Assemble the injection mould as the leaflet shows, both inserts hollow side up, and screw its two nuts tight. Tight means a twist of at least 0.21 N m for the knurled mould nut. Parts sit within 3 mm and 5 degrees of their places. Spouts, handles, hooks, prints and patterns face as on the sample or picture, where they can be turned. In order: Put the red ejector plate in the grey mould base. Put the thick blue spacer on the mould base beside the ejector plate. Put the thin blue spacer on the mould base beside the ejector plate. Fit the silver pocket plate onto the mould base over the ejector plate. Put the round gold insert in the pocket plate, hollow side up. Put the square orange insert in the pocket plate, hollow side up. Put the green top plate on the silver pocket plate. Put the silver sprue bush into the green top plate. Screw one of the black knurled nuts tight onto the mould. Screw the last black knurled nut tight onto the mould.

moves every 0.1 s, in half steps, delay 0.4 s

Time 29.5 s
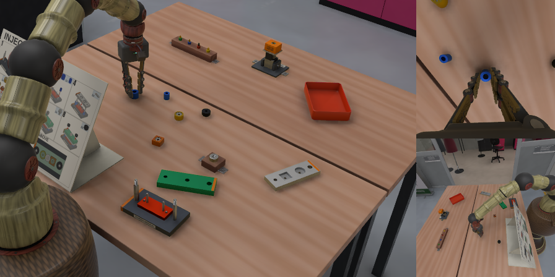C538 R453767665500600499411500455026e430647576

R512448473500498500500
R520444454500494500500
R529450430500492500500
R536460412500490500500
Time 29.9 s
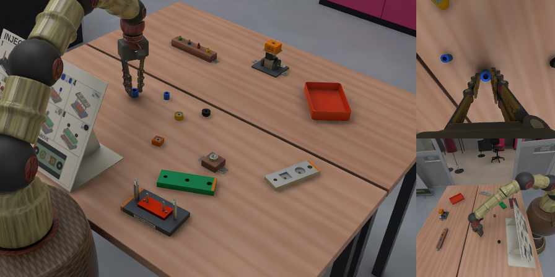C538 R453765665500600499411500455026e429645575

R541470398498488501500
R540476394498488501500
R537480391497488500500
R535482390497488500500
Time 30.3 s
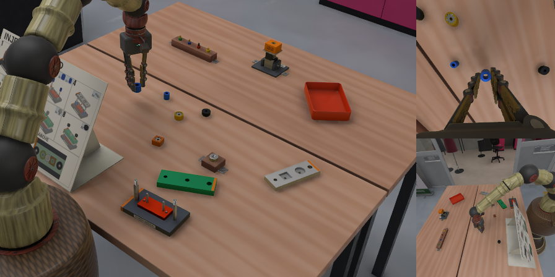C538 R456756659500600500412500453026e430636567

R531480389499486498500
R527480387500486500500
R524480386498488501500
R521482386498488501500
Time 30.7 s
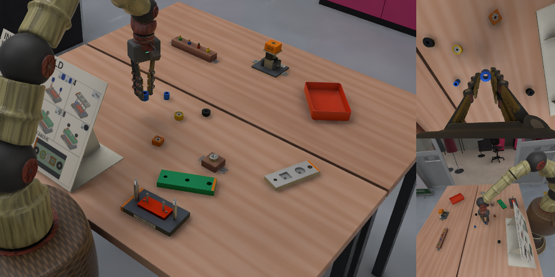C538 R465750636500600500417500445026e433624554

R517482387497486500500
R513480385497486500500
R507480384497488500500
R505480385500488500500
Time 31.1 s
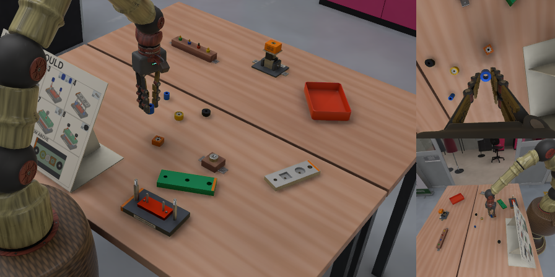C538 R471747613500600501422500437026e433614539

R501482383498488501500
R499482383497488500500
R494480384497486500500
R490482384497486500500e469476436
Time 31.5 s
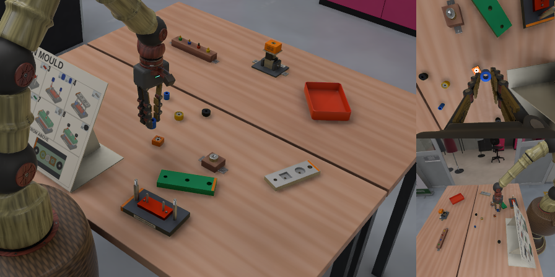C538 R474744590500600500428500431026e431606523

R485484385498488501500e465478438
R485488388498488501500e462482441
R483494395497488500500e463488448
R484500407497490500500e466492458
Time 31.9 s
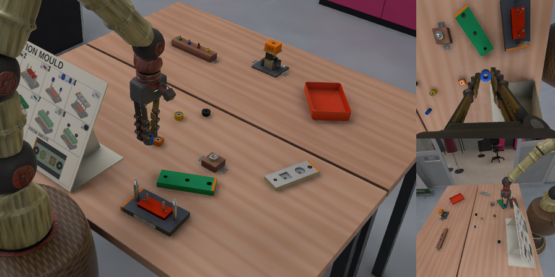C538 R474741567500600500435500424026e425600508

R488506431497494500500e482496476
R492510456498496501500
R497510480
R498506491
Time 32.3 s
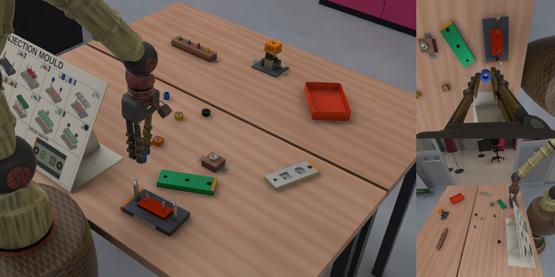C538 R471739544500600501442500419026e417596494

R499502496
hold
hold
hold
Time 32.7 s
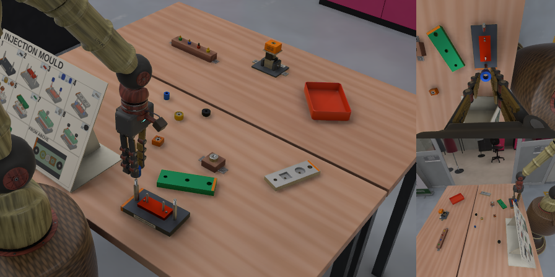C538 R469741534500600500445500417026e414596491

hold
hold
hold
R500498497500500497500
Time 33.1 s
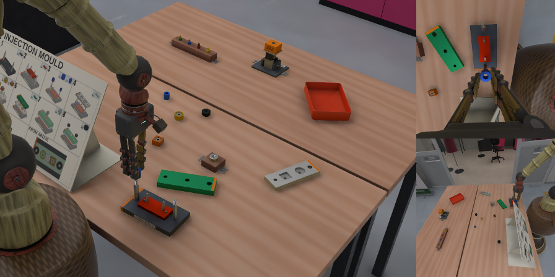C538 R469742534500600499445499417026e414596491

R500502497
R500508497
R500514497
R500520497
R499522498
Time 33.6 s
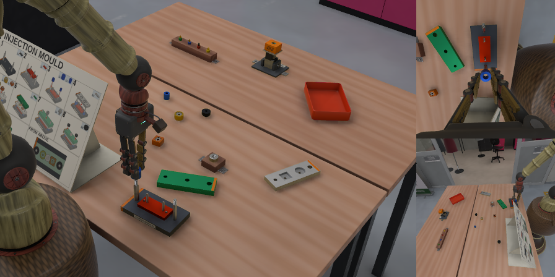C538 R469742534501600499444500417026e414596491

R499524498
R499526496
R499532496502500499500
R500538497
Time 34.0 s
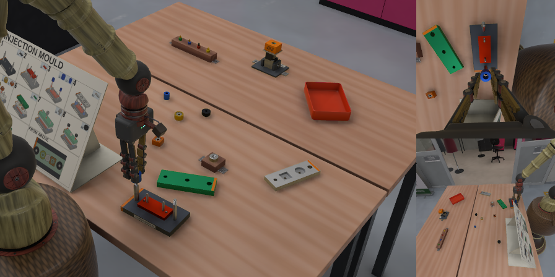C538 R469746534501600499445500417026e416597492

R499544498
R499544498
R499536498
R500524497
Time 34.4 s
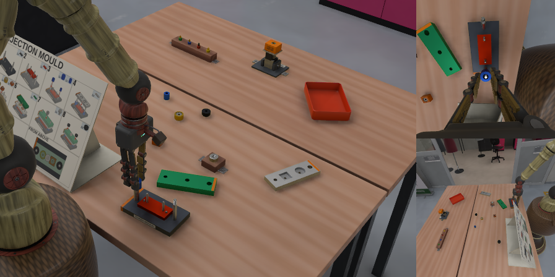C538 R469753534501600500445500417026e420598496

R500514497
R499506498
hold
R499500498
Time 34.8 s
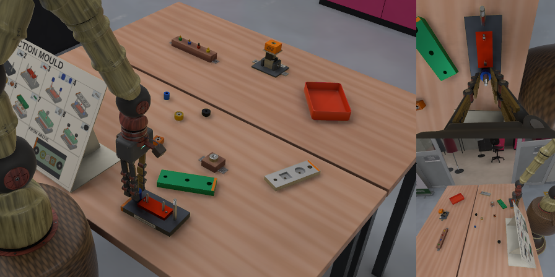C538 R469761534501600500445500417026e427602501

hold
hold
hold
R500500500500500500516
hold
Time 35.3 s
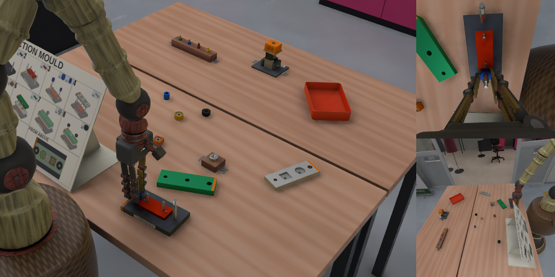C538 R469763534501600500445501417026e429603503

hold
hold
hold
R499498496
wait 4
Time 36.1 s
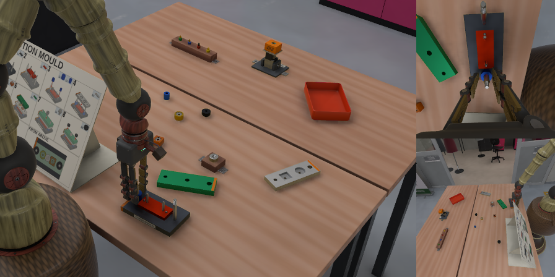C538 R469763534501600500445500417040e429603503

R499490498
R499480498
R500458497
R500440497500500500496
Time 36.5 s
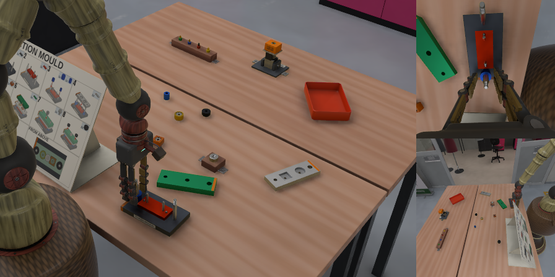C538 R469763534501600500445500417042e429603503

R501424504
R501422514
R505436539
R506458564
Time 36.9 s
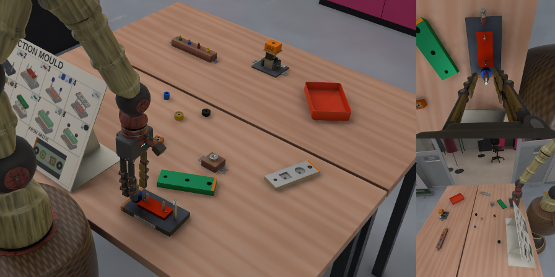C538 R469758534501600500445501417042e426601500

R509480591
R511496607
R510506616
R507510615
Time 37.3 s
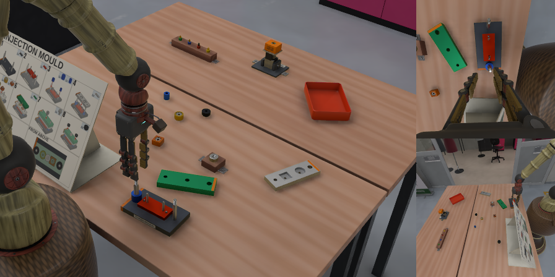C538 R470744539502600500445501417038e417597494

R507510615
R510512616
R510512616
R511512617
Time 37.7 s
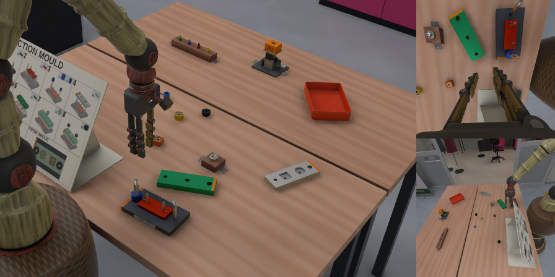C538 R472743559501600499445500417038e423599505

R511512617
R510512616
R510512616
R511512617
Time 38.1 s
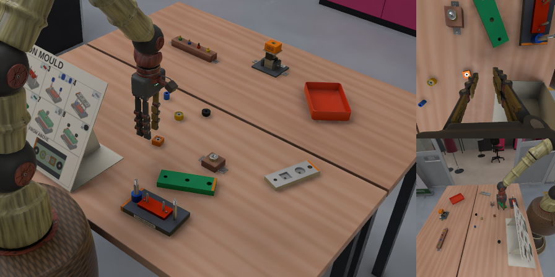C538 R474746586501600499445499417038e430605521

R510514616
R512512614
R512512614
R511512617
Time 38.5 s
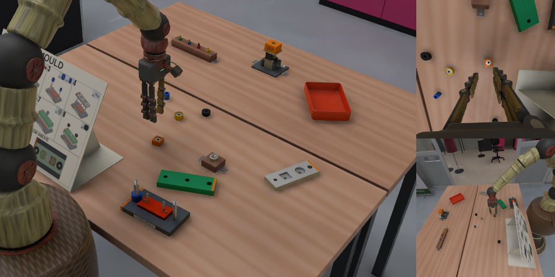C538 R476749610501600499445499417038e435613537

R510512616
R512512614
R510510606
R509508591
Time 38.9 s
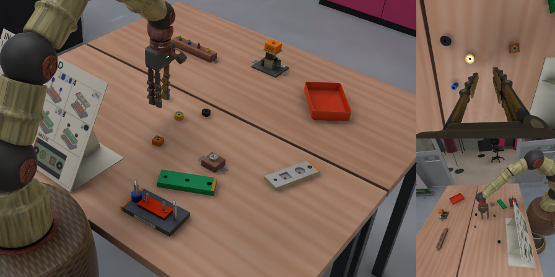C538 R478752635500600499445499417038e439625553

R507504565
R505502539
R501498514
hold
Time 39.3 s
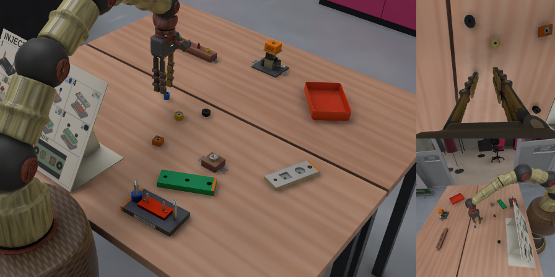C538 R480755658500600499445499417038e441641568

hold
R500498497
hold
hold
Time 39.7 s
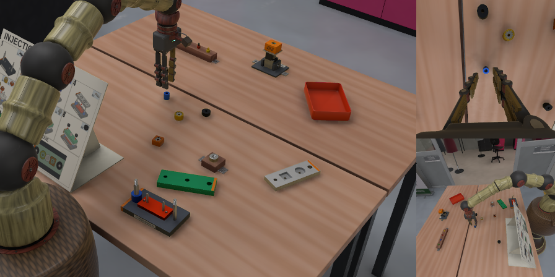C538 R481756666500600499445500417038e442649574

hold
hold
hold
hold
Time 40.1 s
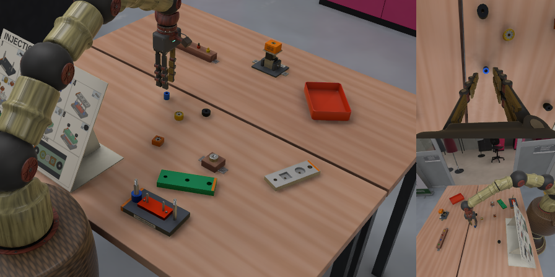C538 R481756666501600500445500417038e442649574

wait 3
R499504496
R499514496
R501530494
R501538494
R501538494
R499528496
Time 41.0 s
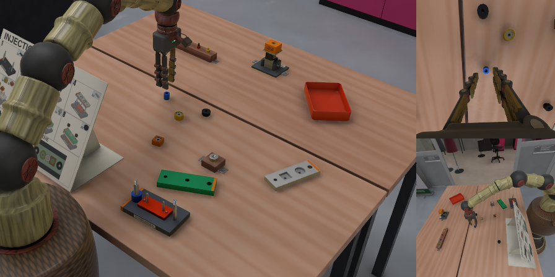C538 R481756666501600500445500417038e443649574

R498516497
R498508497
hold
hold
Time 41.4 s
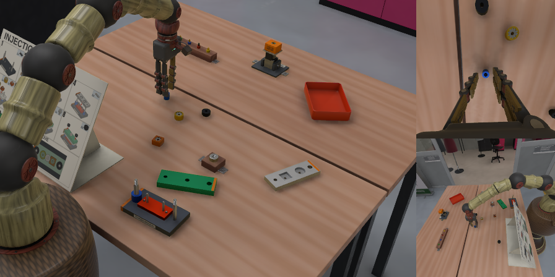C538 R481764665500600500445500417038e443653575

R499496496500500500462
hold
hold
hold
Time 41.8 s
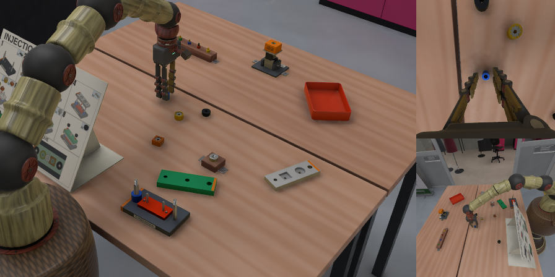C538 R481767665501600500445500417038e443654576

hold
hold
hold
hold
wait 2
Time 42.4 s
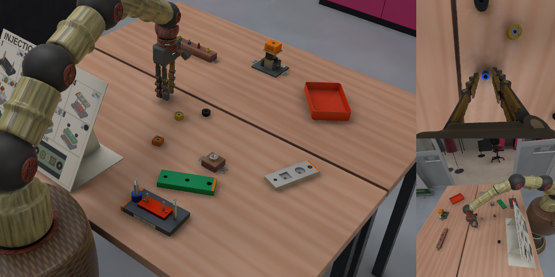C538 R481767665501600500445500417034e443654576

hold
hold
hold
hold
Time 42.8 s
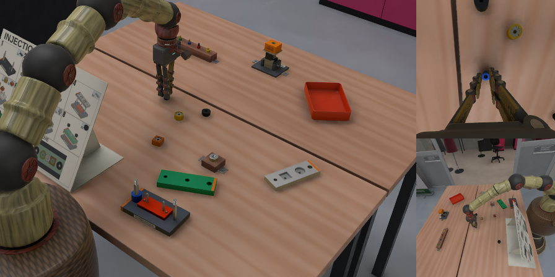C538 R481767665501600500445500417018e443654576

R500492497
R500484497
R500470493
R500458487
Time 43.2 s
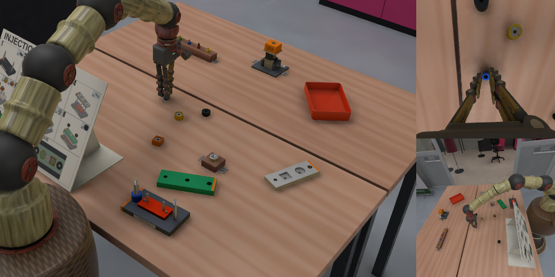C538 R481767665501600500445500417018e443654576

R503446468
R504444446
R508448421
R509460403498500501500
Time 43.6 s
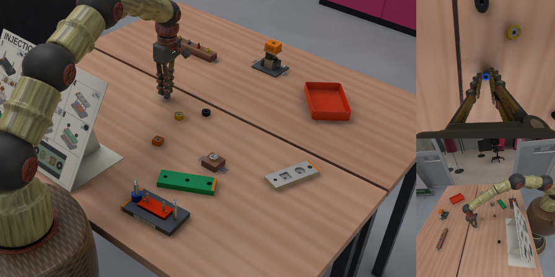C538 R481765665501600500445500417017e443653575

R511470389
R510478384
R511482383
R511484383498500501500
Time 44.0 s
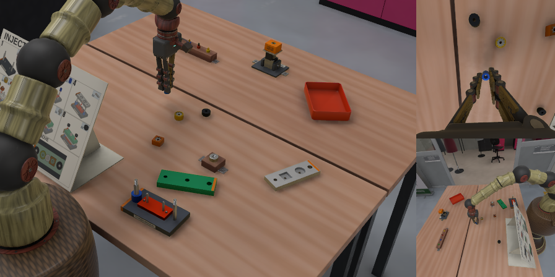C538 R481756658501600500445501417017e442641567

R513482382
R513482382
R510482382
R510482382
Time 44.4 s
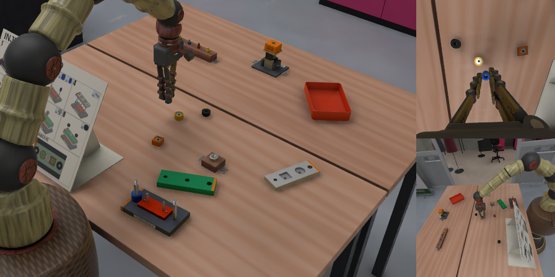C538 R484751633500600500445501417017e442626553

R511482383
R511482383
R511482383
R511484383
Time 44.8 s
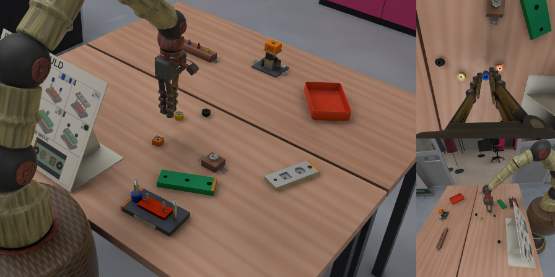C538 R486748612500600501445501417017e440616538

R514482383
R513482382498498501500
R511482383
R511484383
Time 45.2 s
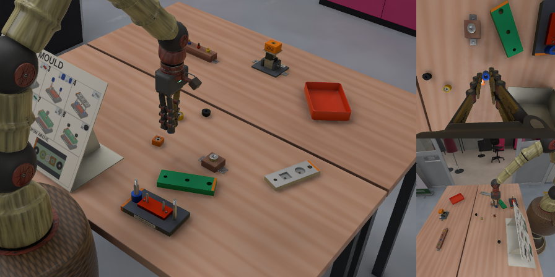C538 R489745588500600501445501417017e438608523

R513484382
R513484382
R513486382
R513492385
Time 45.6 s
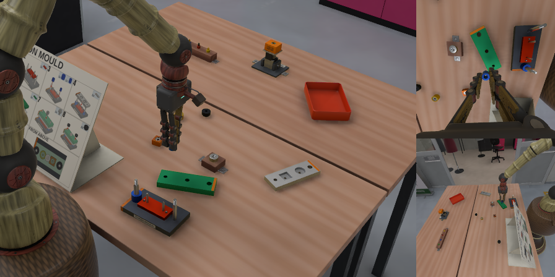C538 R491742562500600501445501416017e434603509

R513498392
R512502403
R508508428
R505512454
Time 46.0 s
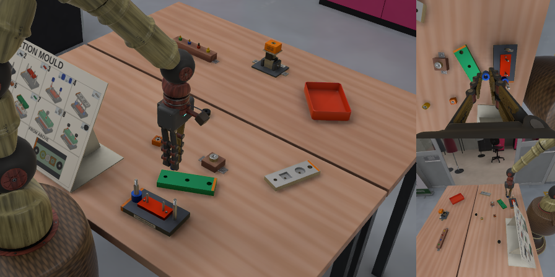C538 R494740538500600501446501416017e428599498

R503512478
R501506492
R499502498
hold
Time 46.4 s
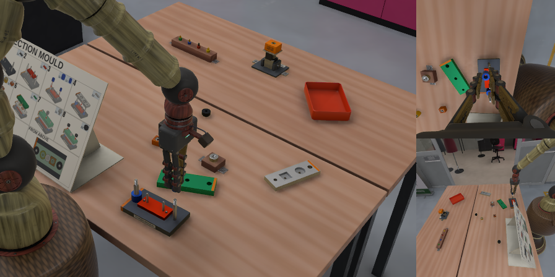C538 R496740519500600501445501416017e426599492

hold
hold
hold
hold
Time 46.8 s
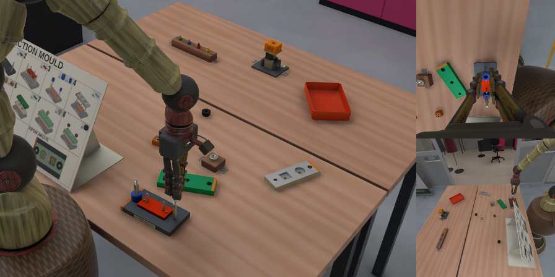C538 R497743516500600500445500416017e428599492

R500498500
hold
hold
R497496500
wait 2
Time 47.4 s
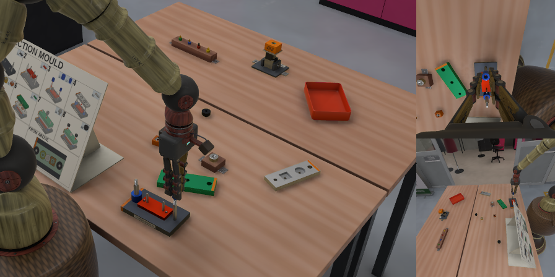C538 R497743516500600500445500416017e428599492

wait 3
R496500498
R496502498502500499500
R494506499
R494512499
R496518498
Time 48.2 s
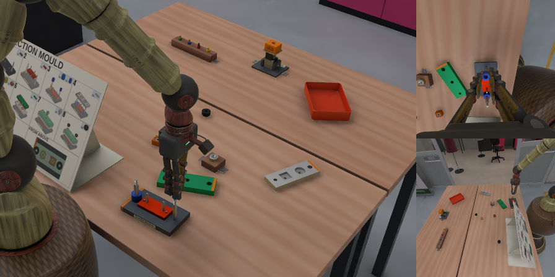C538 R496743517500600500446500416017e428599492

R499522498
R499524498
R497528500
R499532498500500497500
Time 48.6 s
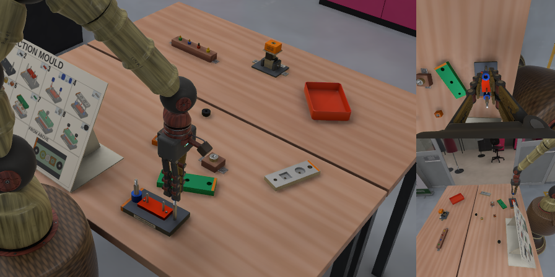C538 R496744517501600500446501416017e428599492

R497538500
R497544500
R499544498
R499536498
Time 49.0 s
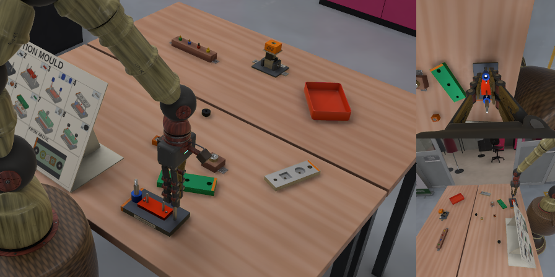C538 R496749517500600500445500416017e432601493

R499526498
R499514498
R497508500
hold
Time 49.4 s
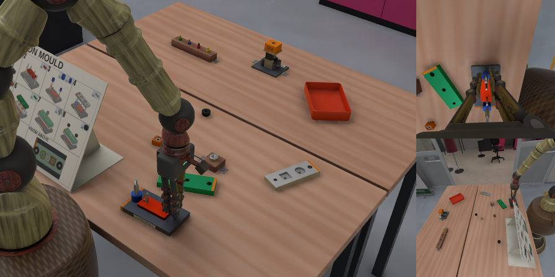C538 R496759517501600500445501416017e439605496

hold
hold
hold
hold
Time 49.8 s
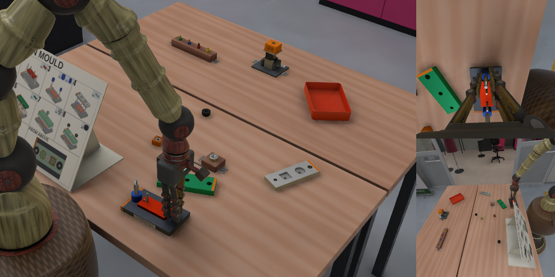C538 R496763517502600500445501416017e442606497

R497500500
R497498500500500500517
hold
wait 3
R498496497
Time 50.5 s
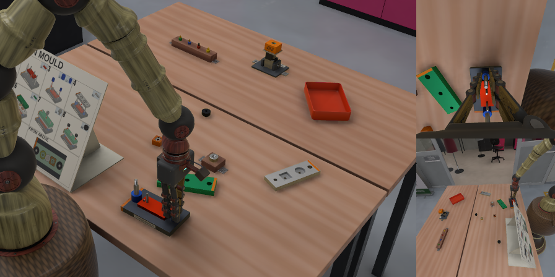C538 R496763517501600500445501416017e442606497

hold
hold
hold
R499492498
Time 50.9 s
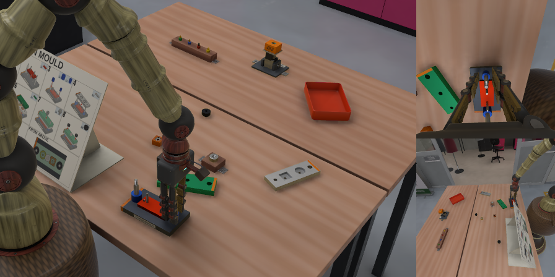C538 R496763517501600500446501416035e442606497

R499480498
R499460498
R500442500500502500540
R504426502500504500540
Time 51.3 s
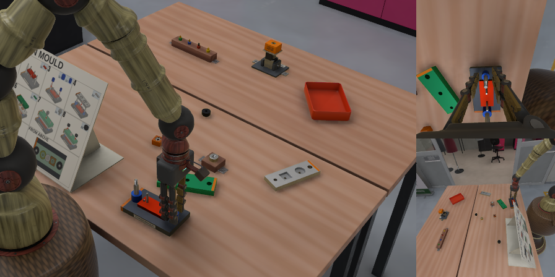C538 R496763517501600500445501416035e442606497

R512424506500508500540
R531436517500520500540
R550456530501534502540
R572478545501550502537
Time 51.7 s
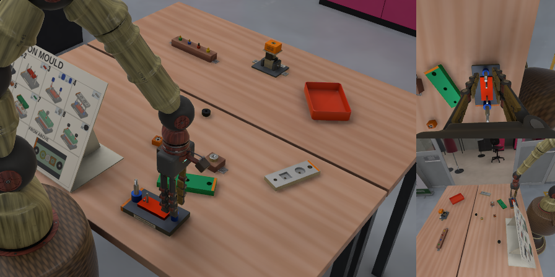C538 R496754517502600500445501417035e436603495

R587494554501560502500
R592502558500564500500
R594508557500566500500
R591512556500568497500
